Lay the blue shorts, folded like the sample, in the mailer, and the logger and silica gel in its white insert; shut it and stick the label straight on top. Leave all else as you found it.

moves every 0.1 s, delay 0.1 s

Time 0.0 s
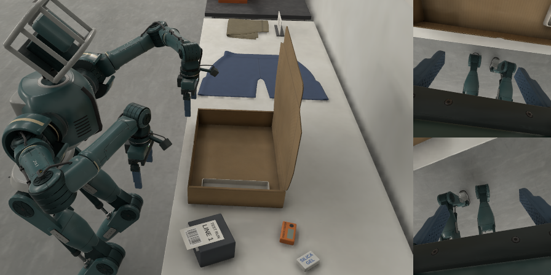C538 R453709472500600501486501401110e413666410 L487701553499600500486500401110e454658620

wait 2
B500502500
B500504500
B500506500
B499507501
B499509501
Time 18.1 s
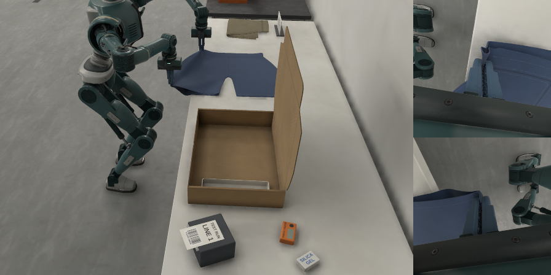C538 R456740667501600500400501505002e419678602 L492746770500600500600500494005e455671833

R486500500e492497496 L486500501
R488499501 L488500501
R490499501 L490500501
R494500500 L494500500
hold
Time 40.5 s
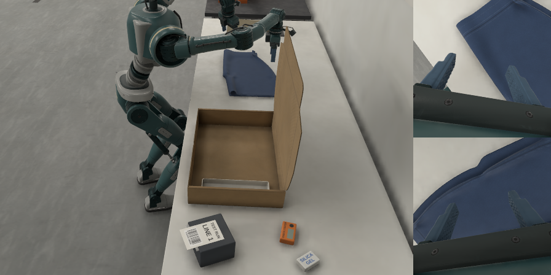C538 R584724705500600500491500400079e539672645 L532713745511595531562517423080e484649790

R497507501 L502517466495514505500
R498507501 L501516467494514504500
R498506501500499500500 L501515468494515504500
R497506501 L501515469494515505500
R497506500 L501515471494515505500
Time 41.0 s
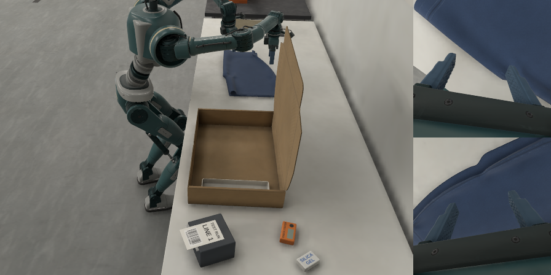C538 R582727706500600500493500400079e540674644 L532722727509598518536513408080e492656783

R498505500 L500513473494515504500
R498505501500499500500 L500512476495515504500
R498504501 L500510478495515504500e507510490
R498503501 L500508482494514505500
R499503500 L499507486495513504500
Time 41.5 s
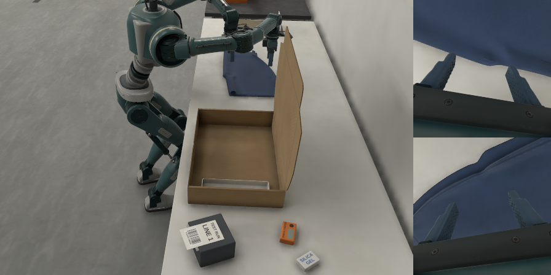C538 R581730706500600500494500400079e540675643 L532729712504600505507505400080e497663776

L500504493497508502500
L500501498499503501500
hold
L500500500
R500501501 L500501500
R500506501 L500506500
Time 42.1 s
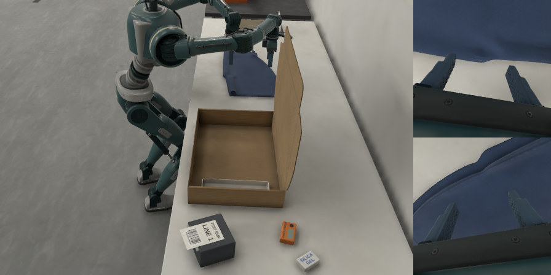C538 R581731706500600500494500400079e540675643 L532731709500600500494500400080e498666775

R500512502 L501512501
R501518502 L501518502
R502521502 L501521503
R502522502500499500500 L501522503
R502521502 L501521503
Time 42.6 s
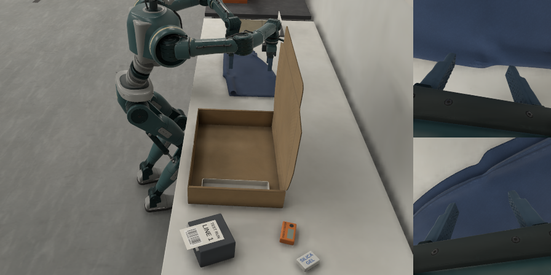C538 R581738707500600500494500400079e540679644 L532738709500600500494500400080e499670776

R501519502 L501519502e501507500
R500516501 L501516501e501505499
R500512500 L501512500
R500510500 L500510500
R500509500 L500509500
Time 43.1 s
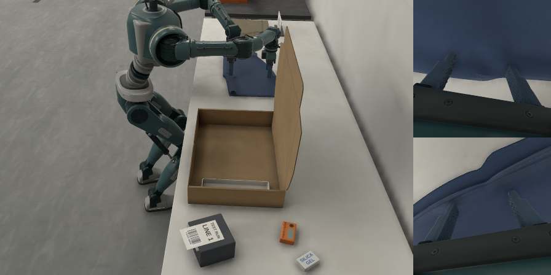C538 R582748707500600500494500400079e540684646 L533748710500600500494500400080e500675776

R500508500 L500508500
R500507500 L500507500
R500506500 L500506500
R500504501 L500505500
R500504500 L500503500
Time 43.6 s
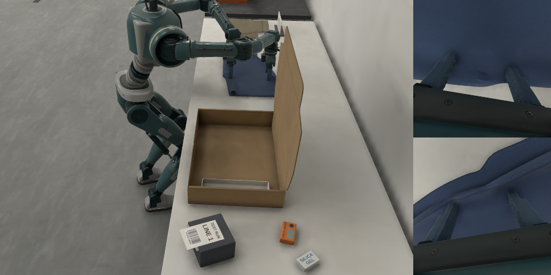C538 R582751708500600500495500400078e540686646 L533752710500600500494500400080e500677775

hold
hold
R500504500499500500494 L500502501500500500493
R500503500499500500490 L500503501500500500490
L500503500500500500490
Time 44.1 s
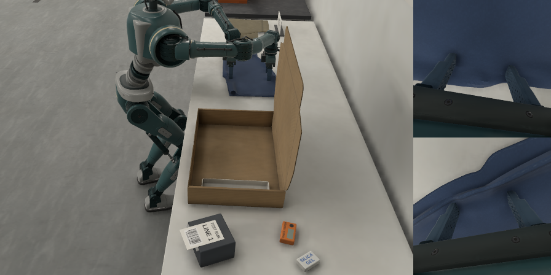C538 R582752708500600500495500400072e540686646 L533752710500600500495500400074e500678775

R500504499500501500497 L500502500500500500496
hold
R500503499499500501500
R500503499499500501490 L500502500501500501490
R500504499499500500490 L500502500501500501490
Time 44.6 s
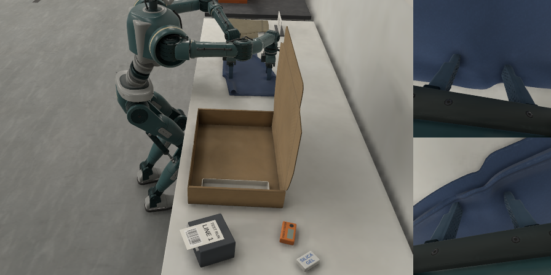C538 R582751708500600500494500400062e540686646 L533753710501600500495500400062e500678776

hold
R500503499499500500503 L500502501500500500503
R500504499500500501493 L500502501500500500493
L500502500500500500490
hold
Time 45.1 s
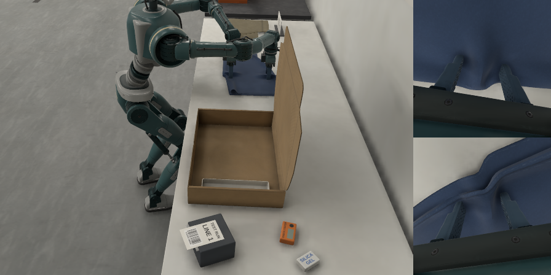C538 R581752708500600501494501400051e540686646 L533753710500600500495500400053e500678775

R501503498499500500500
R500503498499500500492 L499502500500500501492
R500504499
hold
L500502501500500500503
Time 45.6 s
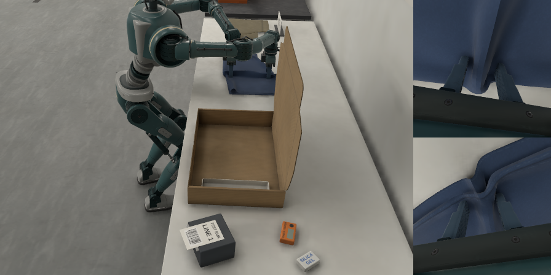C538 R582752708500600501494501400042e540686646 L533752710500600500495500400042e500678775

hold
hold
R500503499499500500503
hold
hold
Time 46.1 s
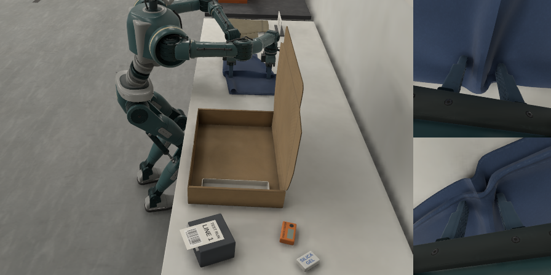C538 R582751708501600500495500400045e540686646 L533753710500600500495500400045e500678776

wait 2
R500504499500500501490 L500502500501500501490
hold
L499502500500500500500
hold
R500504499499500500490 L500502501500500500490
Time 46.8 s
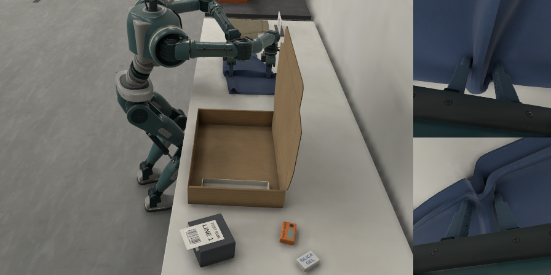C538 R581751708500600501495501400036e540686646 L533752710500600500495500400036e500678775

hold
hold
hold
R501504499500501500490 L500502500500500501490
L500502500500500501490
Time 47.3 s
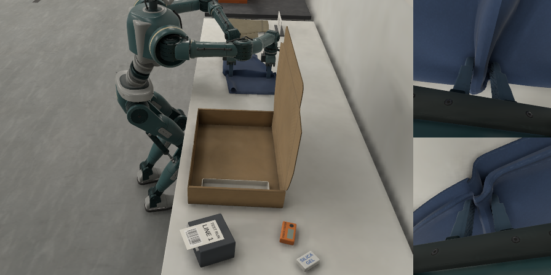C538 R581751708500600500495500400022e540686646 L533752710501600500495500400022e500678776

hold
L499503500
R500504499499500500491 L499503500500500500491
hold
hold
hold
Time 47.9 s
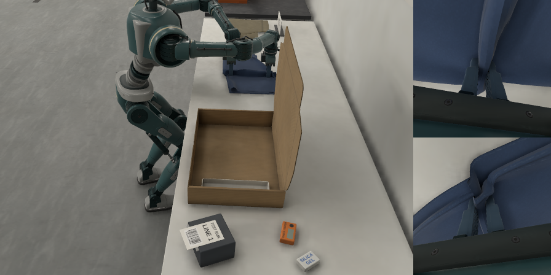C538 R582751708501600500494500400013e540686646 L533752710501600500495500400013e500678776

R500504498500500501493 L499504500500500501494
hold
R500504498499500501494
R500504499499500500494
R500504499499500500494
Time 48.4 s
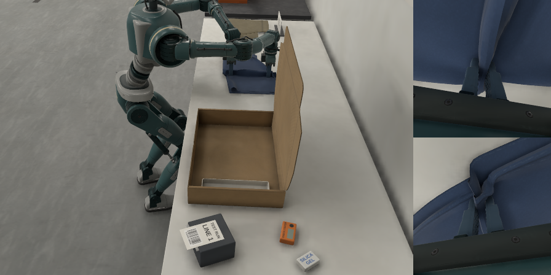C538 R582751708500600500494500400012e540686646 L533752710501600500495500400012e500678776

hold
hold
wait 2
R500500498 L499499500
R500494498 L499494500
R500488499 L499489500
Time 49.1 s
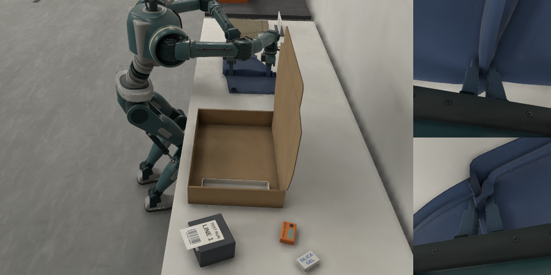C538 R581751708500600500495500400012e540686646 L533751711500600500495500400011e500677776

R500484500500501500500 L499484500500501500500
R499481500 L499481501
R499479500 L499479501e498487501
R499477500500501500500 L499477501500501500500e497484501
R499475500 L498476501
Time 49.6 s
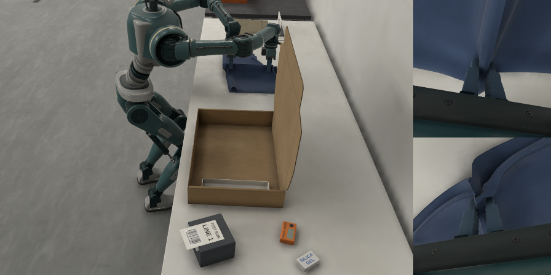C538 R581741707500600500494500400012e540681645 L532742711500600500494500400011e499673777

R499475500500501500500 L498475502500501501500
R499474500500501500500 L498474502500501501500
R498473500500502500500 L498473502501501500500
R498472500 L498472502501502500500
R498472500500501500500 L498472502
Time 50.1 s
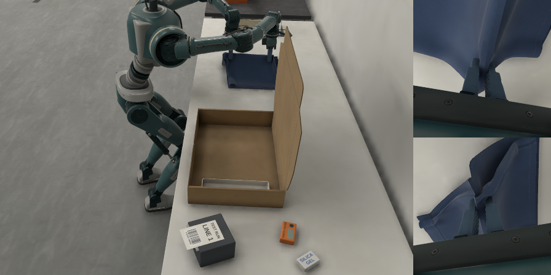C538 R580727707500600500491500400012e540675645 L531727712500600500491500400011e497666778

R498472500500502500500 L498473502500501500500
R498473500500502500500 L498473502500502500500e495486501
R498473500500502500500 L498473502e494485501
R498474500500502500500 L498474503500501500500e495487501
R498475500500502500500 L498475503500502500500e495489501
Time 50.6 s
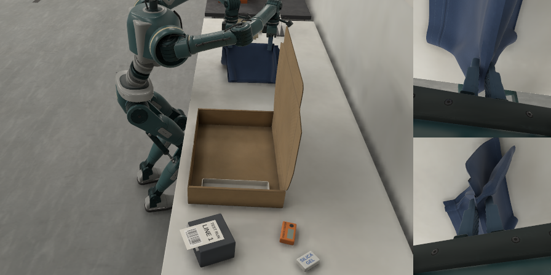C538 R579711707500600500488500401012e539668645 L531712713500600500489500401011e494658779

R498476500500502500500 L497476503500502500500e495489501
R497478500500502500500 L497478503500502501500
R497479500500502500500 L498479503500502501500
R498481500500502500500 L498481504500502500500
R497483500500503500500 L497483504501503500500
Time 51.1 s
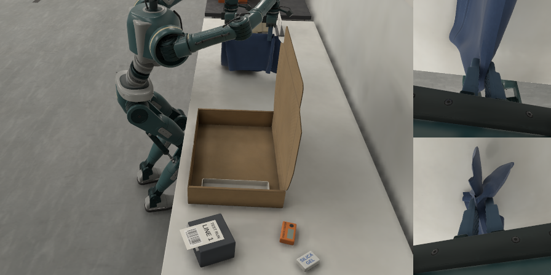C538 R578699707500600500484500401012e537662647 L530700715500600500485500401011e492653779

R496485499501504500500 L497484506501504500500
R496484499502505500500 L497484507501505500500
R495484498502506500500 L497484509502506499500
R494484498502508499500 L496484512503508499500
R493484498503510499500e496489492 L496484514503509499500
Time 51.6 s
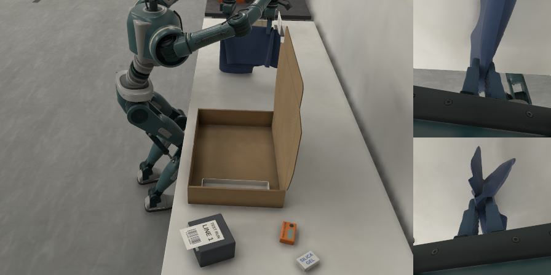C538 R575690707500600502475503403012e536658646 L528691719501600502475503403011e490649781

R492484498503511499500 L497484515503510499500e492491506
R491484498503511498500 L497485516504512499500e489486505
R490485498504512498500 L497485517505512499500e486484505
R489485498505513498500 L498485517505513499500e487487506
R488485499505513498500 L499485518504513498500e487488507
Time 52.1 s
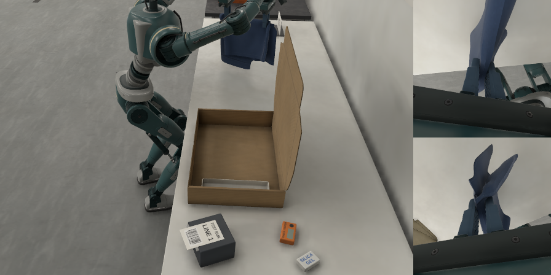C538 R570682706505600509455510411012e533653641 L527682728504600509455510411011e484644784

R487485499504513498500 L499485519504513497500e485487508
R486486499504514497500 L499486519505514497500e485489509
R486486499504514496500 L500486518505515497500e486490508
R486487499504514497500 L501487518505514497500e484490508
R485487500504514497500 L501487518504514496500e486493510
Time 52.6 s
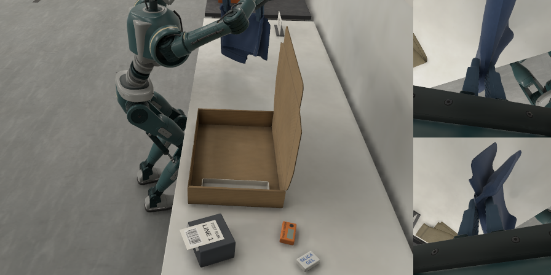C538 R563674705513598514434519427012e531649633 L527675738513598514434519427011e476637789

R485488501504514496500 L502487517504514496500e489498512
R485488501503514496500 L502489516503514496500e491500511
R485489501503514496500 L503490514503513496500
R485490502503513496500 L503490514503512496500
R486491502502512496495 L503491513503512496500
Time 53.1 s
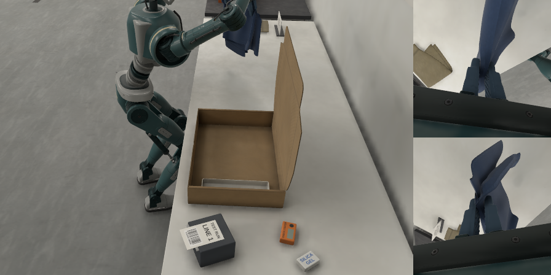C538 R554668706525596516419529449010e527644629 L528669747524596516419529448010e470636795

R486492502502511496495 L503492511502511496500
R487493502502510497495 L503493510502510496500
R489494502502509497500 L503495509502509497500
R490496503501507498500 L503496507501508497500
R492497502501506498500 L502497506501506498500
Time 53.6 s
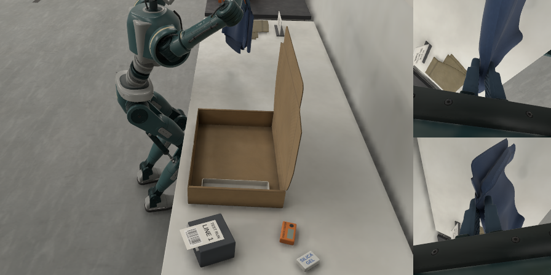C538 R547664707534593513413536466009e524639629 L530665752533593513413536466010e467638800

R495498501 L501498504501503499500
hold
hold
hold
hold
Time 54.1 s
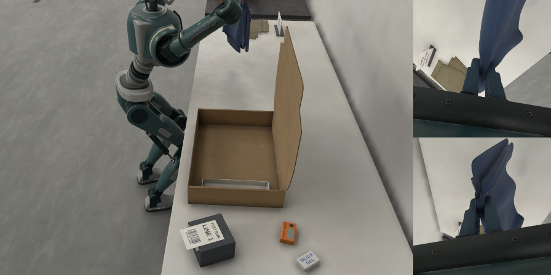C538 R546664707535593513412537470009e523638630 L530664754535593513412537470010e466639802

hold
hold
hold
hold
hold
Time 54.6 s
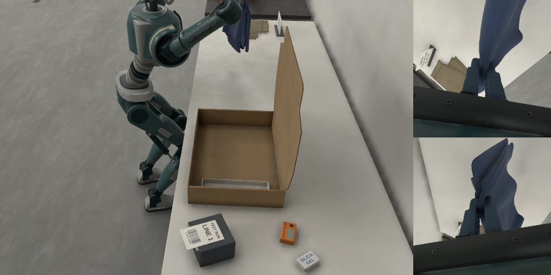C538 R546664707535593513412537470009e523638630 L530664754535593513412537470010e466639802

hold
hold
hold
hold
hold
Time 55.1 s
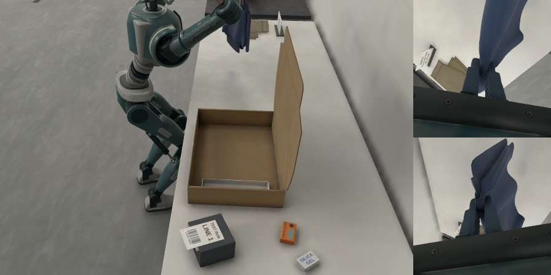C538 R546664707535593513412537470009e523638630 L530664754535593513412537470010e466639802

hold
hold
hold
hold
hold
hold
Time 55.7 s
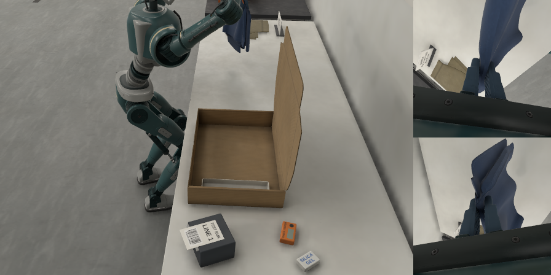C538 R546664707535593513412537470009e523638630 L530664754535593513412537470010e466639802

hold
hold
B500499499
B499496498
B498493498
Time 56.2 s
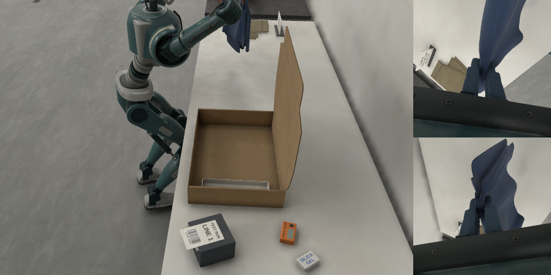C538 R546664707535593512412537470009e523638630 L530665753535593512412537470010e466639801

B498491497
B497489496
B497487495
L499499499 B496484494
B496482493
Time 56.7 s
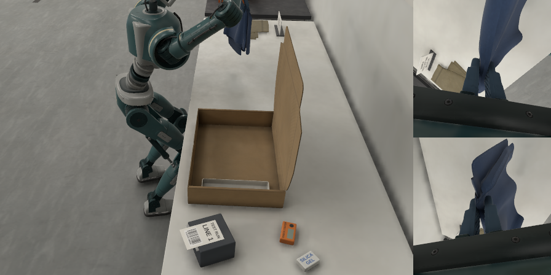C538 R546664699536593512412537471009e522638623 L532664746535593512412537471010e468639795

B495480492
B494478491
B494476490
B494474490
B493473490
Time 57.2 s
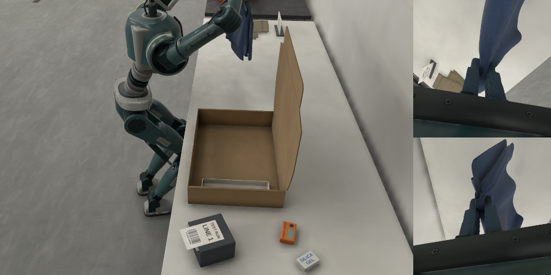C538 R547664683536593511411537474009e521638609 L534664730536593511411537474010e472639782

B493471489
B492469488
R500499499500501500500 B492467487
B491466487
B491465486
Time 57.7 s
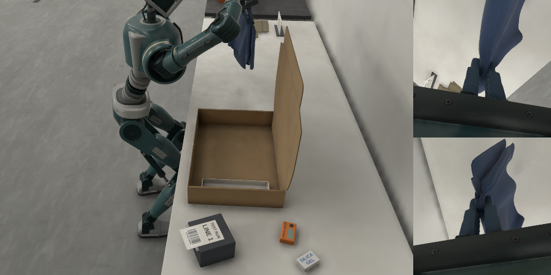C538 R548664660536593509410537479009e518638588 L537664707536593509410537479010e477639764

R500500500 B491464486
B491463486
B491463486
B490462485
B490461485
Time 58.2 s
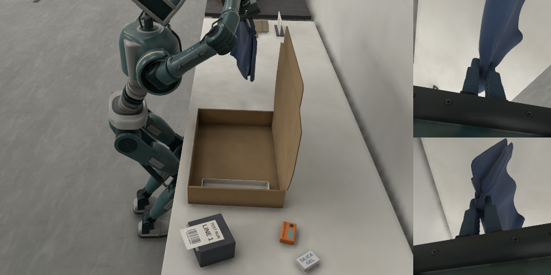C538 R547664633537593507409537484009e514637563 L539664681537593507409537483010e482639740

B490461485
B490461484
B490460484
B490460485
B490461485
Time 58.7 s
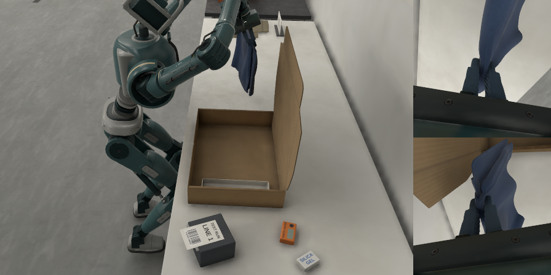C538 R545664603537593505408537490009e507637536 L539664652537593505408537489010e486639715

B490462485
B490462485
B491462485
B491463486
B491464486
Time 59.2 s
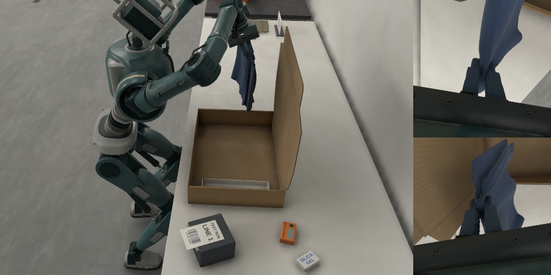C538 R541664575537593502407537495009e499637510 L538664624537593503407537494010e489639690

B491465487
B491466487
B492468487
B493470488
B493471489
